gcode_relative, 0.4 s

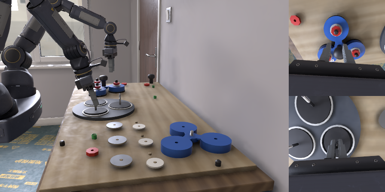R 431 -106 69, 30 2 -95, 5 -100 0, 6. L 520 279 141, 0 -1 -100, -27 -96 1, 30. Base. Camera 448 -1061 358, 18 95 -27, 98 -19 0

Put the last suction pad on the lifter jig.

T1 G91 G1 X-0.2 Y-0.3 Z-0.1 A0.0 B0.0 C0.0 S30.0
